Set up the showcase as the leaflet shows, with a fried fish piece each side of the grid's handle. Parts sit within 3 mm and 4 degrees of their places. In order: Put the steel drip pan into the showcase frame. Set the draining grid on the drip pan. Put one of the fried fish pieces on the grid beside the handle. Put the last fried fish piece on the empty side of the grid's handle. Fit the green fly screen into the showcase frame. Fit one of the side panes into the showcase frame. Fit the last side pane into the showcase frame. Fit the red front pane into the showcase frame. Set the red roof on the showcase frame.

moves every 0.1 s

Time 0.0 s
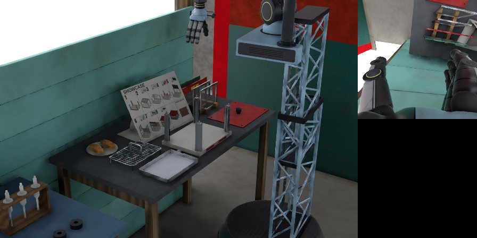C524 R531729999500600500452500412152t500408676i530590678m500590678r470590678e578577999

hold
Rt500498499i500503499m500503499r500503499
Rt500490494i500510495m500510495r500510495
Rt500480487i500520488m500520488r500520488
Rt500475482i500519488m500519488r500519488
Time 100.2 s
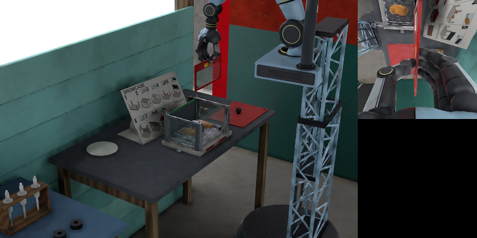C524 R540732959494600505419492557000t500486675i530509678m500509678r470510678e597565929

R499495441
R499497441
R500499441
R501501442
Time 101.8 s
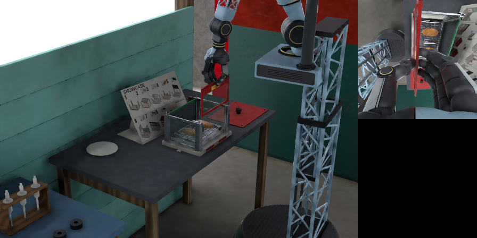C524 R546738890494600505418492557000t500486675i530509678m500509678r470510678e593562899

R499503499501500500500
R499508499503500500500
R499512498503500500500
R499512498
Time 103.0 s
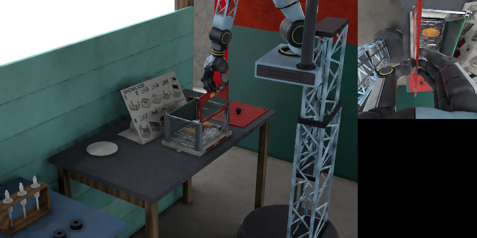C524 R545747889493600507419490557000t500486675i530509678m500509678r470510678e583568891

R502507502
R502508502
R501506501
hold
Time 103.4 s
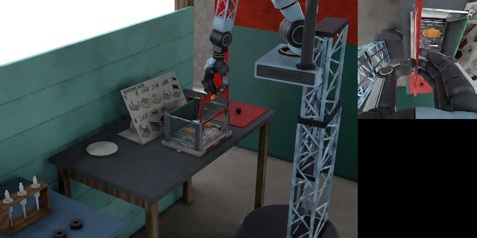C524 R545751890493600506418491557000t500486675i530509678m500509678r470510678e580570890

hold
R501507501
R500516500
R499525499
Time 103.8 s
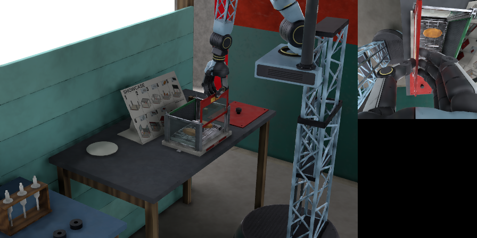C524 R545755890493600505418491557000t500486675i530509678m500509678r470510678e576572887

R500531500
R501534501
R501535500
R500535500
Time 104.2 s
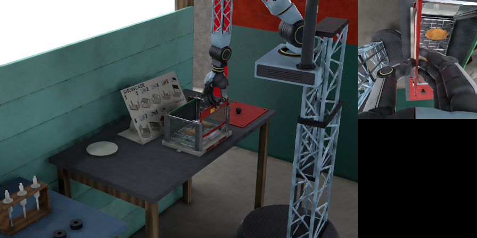C524 R545769890493600505418491557000t500486675i530509678m500509678r470510678e562585876

R500533500e473536469
R500526500e480530475
R501519500
R501512500
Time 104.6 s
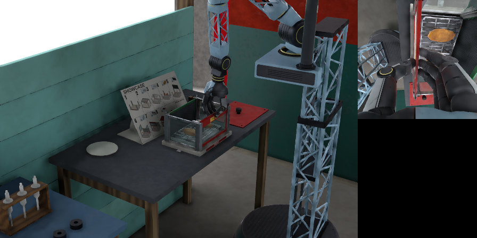C524 R545781890493600506418491557000t500486675i530509678m500509678r470510678e553598866

R501509500t500517492i500490496m500490496r500490496
Rt500506498i500497499m500497499r500497499
R500500500t500499500i500501500m500501500r500501500
hold
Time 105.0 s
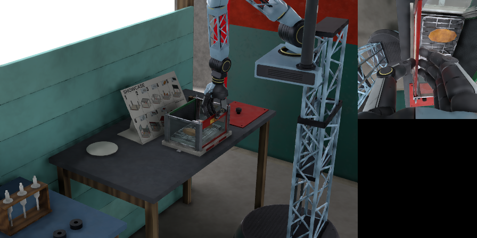C524 R545783890492600506418491557003t500485675i530511678m500511678r470511678e551600864

Ri500501500m500501500r500501500
Rt500500499
Rt500497499i500503499m500503499r500503499
Rt500494500i500507500m500507500r500507500
Rt500493501i500507500
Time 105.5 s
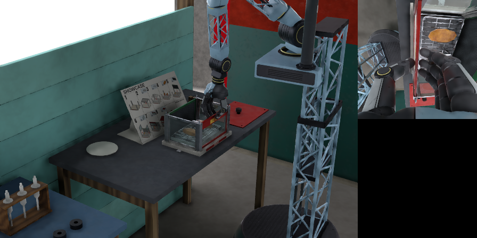C524 R545783890492600506418491557009t500482675i530513678m500514678r470514678e551600864

Rt500496501
R500498501i500503500m500503500r500503500
R500490501t500496500i500505500m500505500r500505500
R500481502t500493500i500508500m500508500r500508500
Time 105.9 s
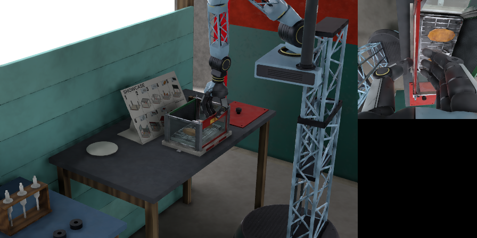C524 R545780890492600506418491557021t500477676i530520678m500521678r470521678e552598865

R500476510t500489500i500511500m500510500r500510500
R501475521t500488500i500512500m500512500r500511500
R501476536r500509500e514476539
R503478549e512479544
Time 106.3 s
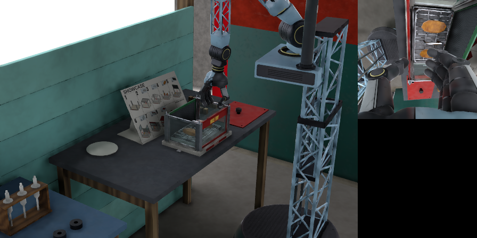C524 R545769901492600506418490557044t500465676i530533678m500533678r470532678e559587878

R507485553e507486548
R511492553499501499500e503492548
R514499553e498499545
R519505555500500499500e491507541
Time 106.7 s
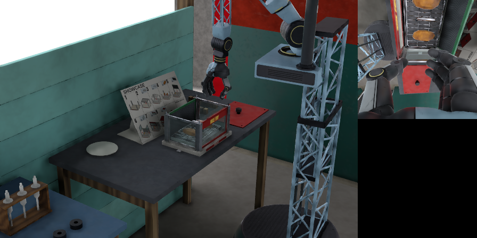C524 R550767924493600504419492558047t500464676i530534678m500534678r470534678e560584898

R525513557500500498500e483517536
R528519555499500498500e476526532
R530524552e472534530
R532527549499500499500e470540531
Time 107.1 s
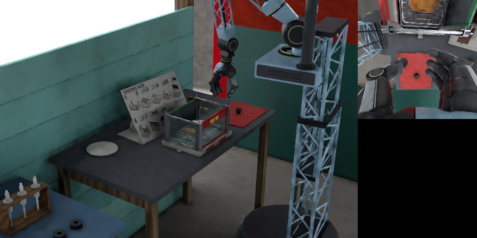C524 R562776948495600503418495557047t500464676i530534678m500534678r470534678e551594914

R534529548499500498500
R534530547
R533531547500500499500e479548542
R532532547500500499500e484548545
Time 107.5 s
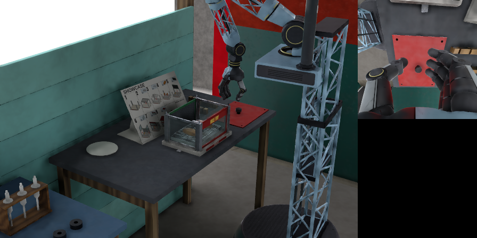C524 R575787966498600501418497557047t500464676i530534678m500534678r470534678e540613932

R530532547500500498500e492546548
R528532548e498543548
R524529544500500499500e503538543
R518523535e505530534
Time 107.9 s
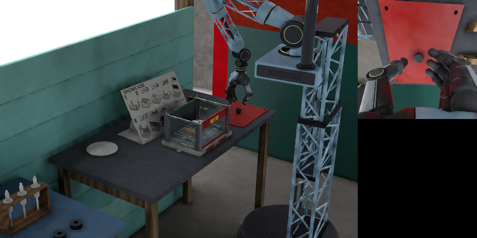C524 R587801986500600500418500557047t500464676i530534678m500534678r470534678e539632953

R511514523e503519520
R505506511e501509508
Re499503500
hold
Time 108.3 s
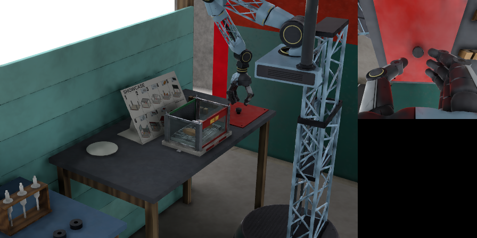C524 R590805992500600500418500557047t500464676i530534678m500534678r470534678e540637959

hold
R500508500t500503500i500497500m500496500r500497500
R499516500t500502500i500499500m500498500r500498500
R499523500t500510498i500495499m500494499r500494499
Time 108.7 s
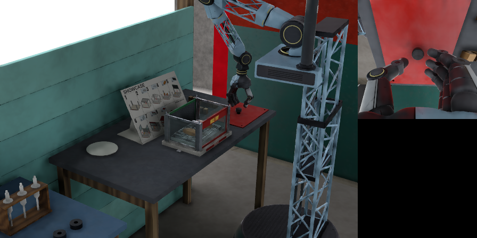C524 R589809992500600500418500557043t500465676i530532678m500532678r470532678e539640959

R500524500t500502500i500498500m500498500r500498500e493527503
R500520500t500505499i500497499m500496499r500497499e493524501
R500514499t500510498i500493499m500493499r500493499e495516500
R499508499500500500500t500501501i500498500m500498500r500497500e498509500
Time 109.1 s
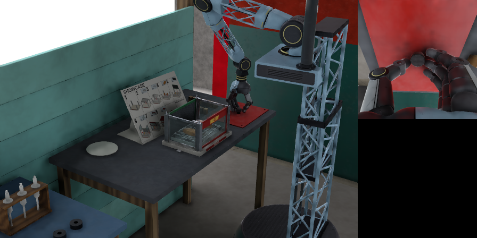C524 R589817992500600500418500557030t500473674i530527677m500526677r470527677e537649960

R500504500t500502501i500497501m500496501r500497501
Rt500497502i500497501m500502501r500497501
Rr500496500
Ri500495500r500495500
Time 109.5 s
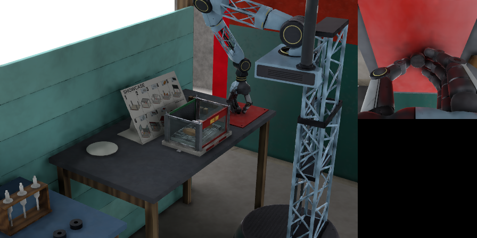C524 R589818992500600500418500557032t500471676i530524678m500527678r470523678e536651960

Rt500499500i500495500r500495500
Ri500495500r500495500
Ri500495500r500495500
Ri500500499r500495500
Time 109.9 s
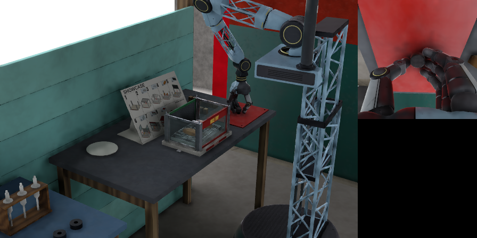C524 R589818992500600500418500557033t500471676i530520679m500527678r470518678e536651960

Ri500501500r500495500
Rr500495500
Rr500495500
Rr500495500
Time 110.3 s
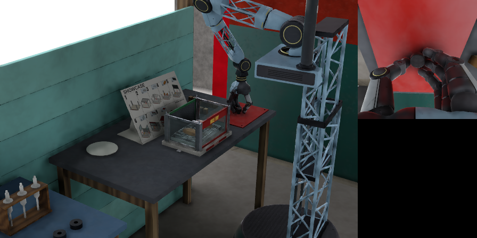C524 R589818992500600500418500557034t500471676i530521678m500527678r470513678e536651960

Rr500495500
Rt500503499i500498499m500498499r500499499
Rt500512496i500493497m500493498r500495497
Rt500521493i500488496m500488497r500492496
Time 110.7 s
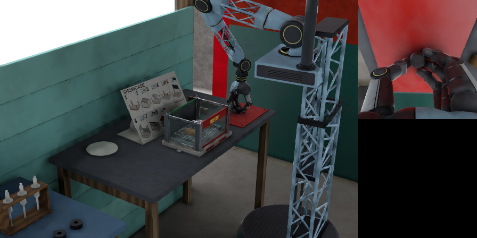C524 R589818992500600500418500557026t500475675i530520678m500524677r470507676e536651960

Rt500523491i500486496m500487497r500490496
Rt500516494i500489497m500492498r500495498
Ri500487496m500490497r500497499
Rt500517493i500486495m500488496r500498499
Rt500519492i500484495m500487496r500497499
R500497500
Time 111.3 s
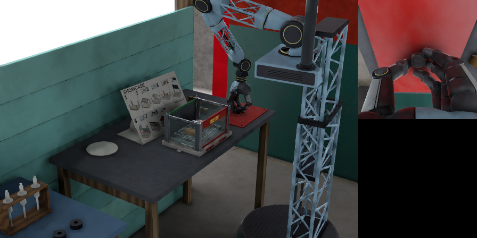C524 R589818992500600500418500557023t500477674i530520678m500524678r470499673e536651960

R500487500t500520492m500486496
R500475499t500518493i500485495m500487496
R498460498t500514495i500487495m500489497r500502501e510457492
R496449496t500515495i500486495m500488497r500501501e514444487
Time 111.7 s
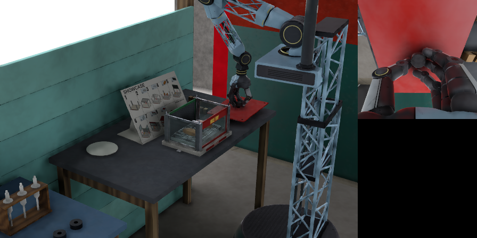C524 R589808992500600501418500557023t500478674i530520678m500524678r470498673e539640959

R493445493t500517493i500485494m500487496e518439482
R491447490t500520492i500484494m500486496r500498500e520440479
R487450486r500498499e521442474
R482451481t500521491i500483494m500485495r500497499e522443467
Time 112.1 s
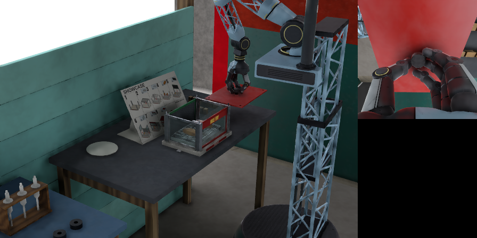C524 R584783987500600501418499557023t500478675i530520678m500524678r470497673e546614949

R478453475e521447459
R474457469e519454452
R470464464
R468471459499501500500
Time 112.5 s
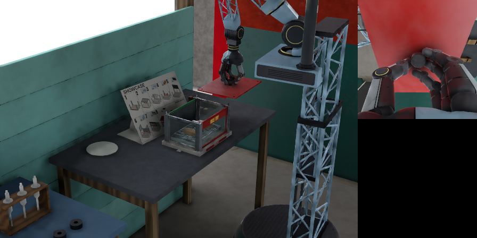C524 R574767975500600501418499557023t500478675i530520678m500524678r470496673e555593929

R468479457e511476453
R469486455e508483456
R468491453e504490454
R467496451e500495453
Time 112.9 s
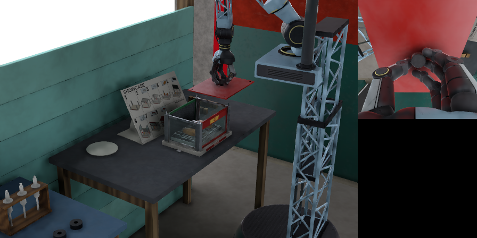C524 R559760953500600500419500558023t500478675i530520678m500524678r470496673e559585909

R467500449e499500454
R467502449e499502455
R466503450e499505455
R465504451e499507455
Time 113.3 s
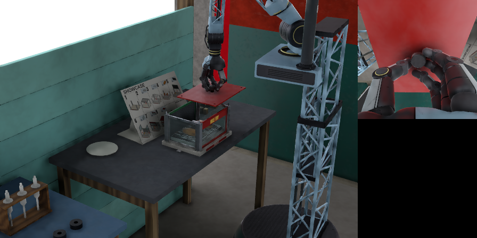C524 R545762931500600500418500558023t500478675i530520678m500524678r470496673e558586888

R465506452500500500500e498511456
R464509454e497514458
R467511458e496516464
R473511466e496514473
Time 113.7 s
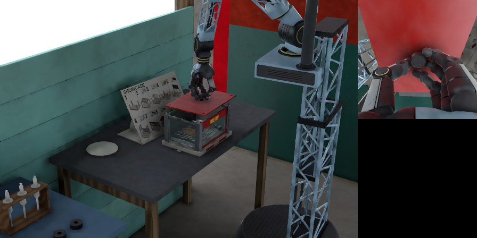C524 R530766911501600501419500558023t500478675i530520678m500524678r470496673e557592869

R482508477
R492504489
Rt500520492i500482493
hold
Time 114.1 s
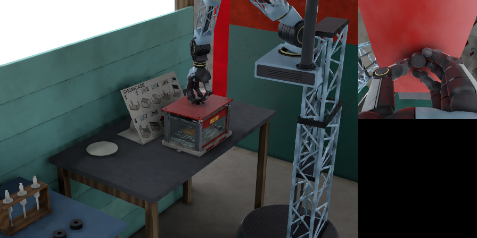C524 R527768907500600501418500558023t500478675i530520678m500524678r470496673e556595863

hold
R501502500499501501500
R501506500
R501507502499501501500
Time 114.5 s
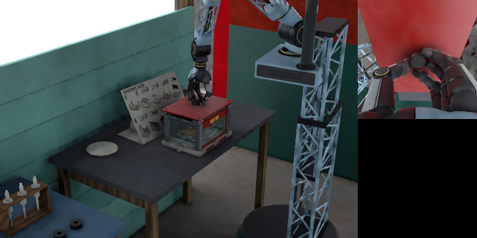C524 R527770907499600500419500559023t500478675i530520678m500524678r470496673e555596865

R500507500
R501507500
R501507500
R500506500
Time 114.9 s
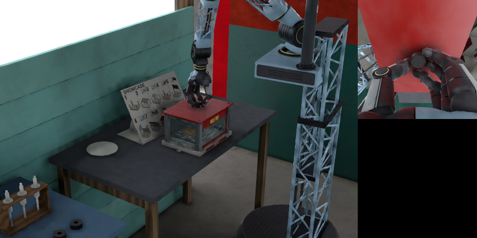C524 R527774907499600499419500559023t500478675i530520678m500524678r470496673e552598868

R500506500t500515494i500486495m500488496
Rt500505499i500495499m500496499
R500499500t500499500i500501500m500501500
Rr500501500
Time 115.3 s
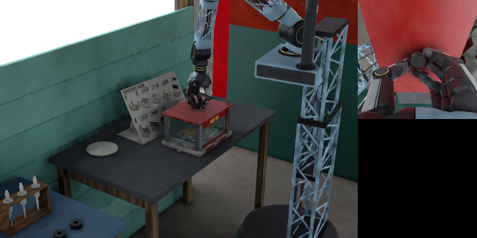C524 R527775907499600499419500559026t500476675i530521679m500525678r470496673e551599868

R500498500t500499500m500501500r500502500
Ri500500499
Rt500498499i500502499m500503499r500504500
Rt500493499i500507499m500507499r500512502
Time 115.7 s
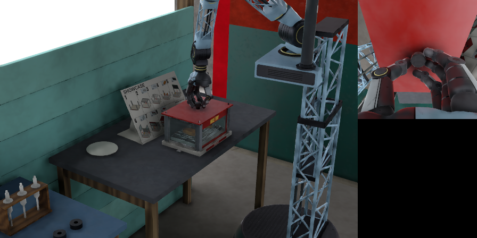C524 R527774907499600499419499559030t500474675i530523678m500527678r470499673e551599868

Rt500487500i500511499m500510500r500519504
Rt500486501i500512500m500511501r500526505
Rt500486501i500511500m500511500r500528503
Rt500488501i500510500m500511500r500521502
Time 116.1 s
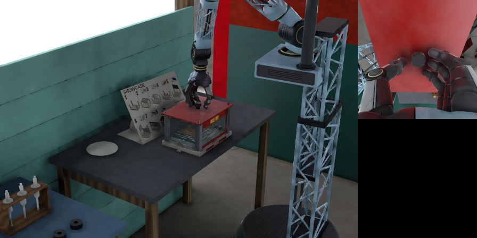C524 R527774907499600499419499559053t500462676i530535678m500538678r470523677e551598868

Rt500490500i500509500m500509500r500520501
R501497501t500494500
R501492501t500498500m500502500
R500482500m500499500
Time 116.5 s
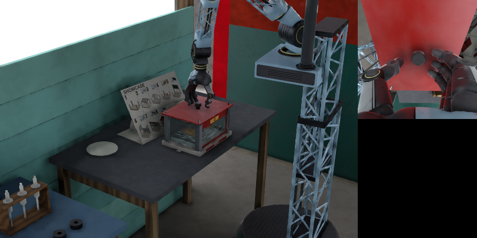C524 R527772907499600499419500559070t500453676i530543678m500546678r470542678e552597868

R500472500t500501500m500498500
R500463499m500497500
R500459500
R500461500
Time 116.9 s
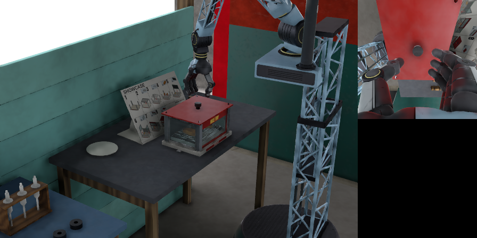C524 R527756907498600499419499559067t500454676i530543678m500544678r470543678e564588863

R501466500e528481490
R501476500e520487494
R500486501e511493495
Re504499496
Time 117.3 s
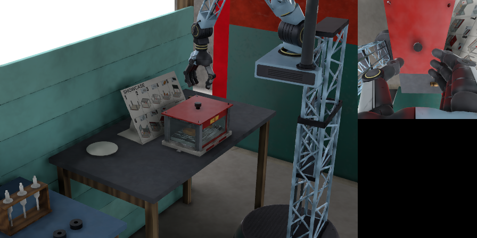C524 R527747907498600499419499559067t500454676i530543678m500544678r470543678e573582860

R499499500
hold
hold
hold
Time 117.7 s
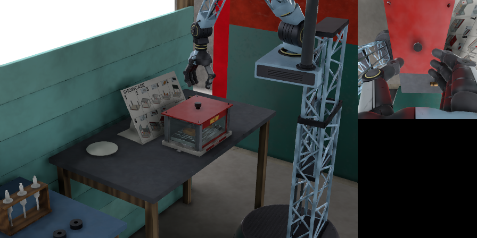C524 R527747907499600499419499559067t500454676i530543678m500544678r470543678e573582860

hold
hold
hold
hold
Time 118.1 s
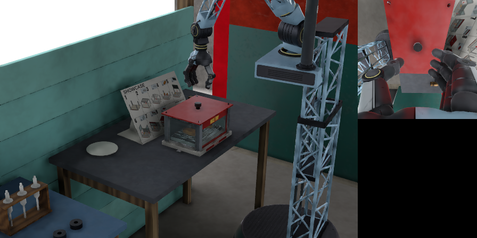C524 R527747907499600499419499559067t500454676i530543678m500544678r470543678e573582860

hold
hold
hold
hold
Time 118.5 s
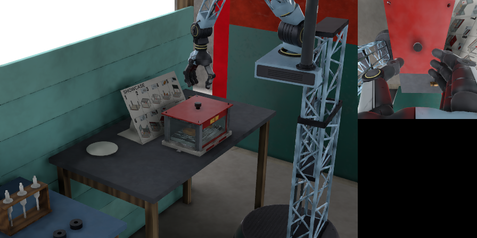C524 R527747907499600499419499559067t500454676i530543678m500544678r470543678e573582860

done
